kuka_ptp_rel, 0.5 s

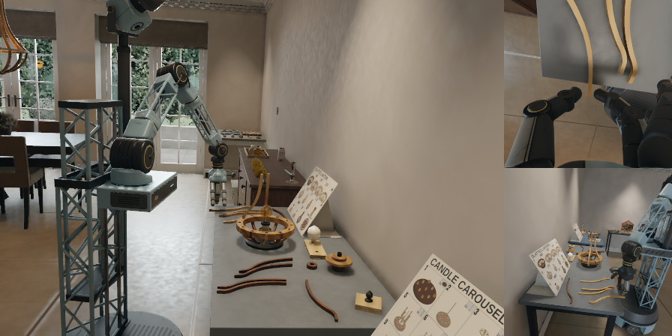R joints -87 46 -24 107 32 34 116, 291 602 70, 0 1 -100, 28 -96 -1, 21, tips 0 -23 176, 30 119 161, 0 21 178, -30 120 161. Torso joints 493. Base. Camera 655 -1475 674, -8 98 -20, 99 10 5

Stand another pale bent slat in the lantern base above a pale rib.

PTP_REL {A1 -0.09, A2 3.52, A3 2.00, A4 0.84, A5 3.33, A6 -3.76, A7 2.48}
GRIP(21.2)
SET_index({index_x 0.0, index_y 1.8, index_z -1.5})
SET_ring({ring_x 0.0, ring_y 1.7, ring_z -0.6})
